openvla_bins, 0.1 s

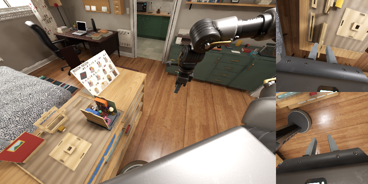R 226 -21 554, 0 67 75, 38 -69 62, 37. L -655 245 463, 0 67 74, 93 27 -25, 27. Base. Head -18 48. Camera 719, 0 -67 -74

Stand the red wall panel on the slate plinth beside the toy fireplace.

128 128 128 128 128 128 85 128 132 133 128 128 128 63 128 128 128 128 128
